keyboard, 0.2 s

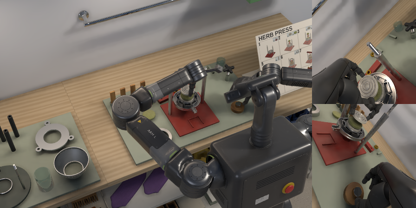R 343 1370 1261, 0 100 -1, -82 0 58, 22, tips 15 21 124, 15 72 125, 6 43 74, -10 40 66, -21 39 59. L 121 1292 1257, -1 100 0, 25 0 -97, 34, tips 15 -13 124, 15 -81 126, 6 -44 69, -10 -41 60, -22 -40 55. Base. Camera 1434, -1 74 67, 100 1 0

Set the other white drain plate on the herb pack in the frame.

L> f2 x15
